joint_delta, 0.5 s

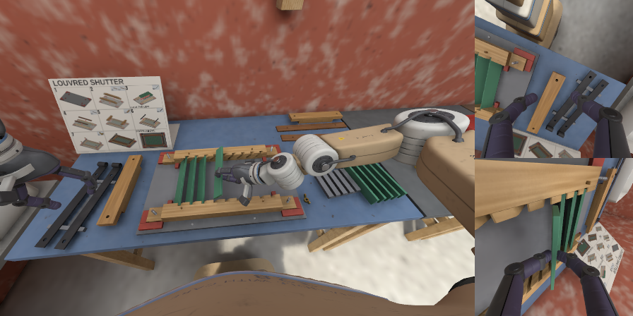R joints 80 28 -104 117 -23 -35 76, 399 15 85, 42 66 -62, 3 68 73, 1, tips 0 -9 145, 0 9 146. L joints 143 54 -130 126 -77 25 90, 307 362 187, 0 0 -100, -43 90 0, 53, tips 0 35 146, 0 -35 146. Torso joints 515. Base. Camera 97 -6 531, 64 -7 -76, -10 -99 0

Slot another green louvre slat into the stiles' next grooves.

R513510487491508550488499t500522488i500467479 L501500500500499501500501t500500500i500499500 B500500500
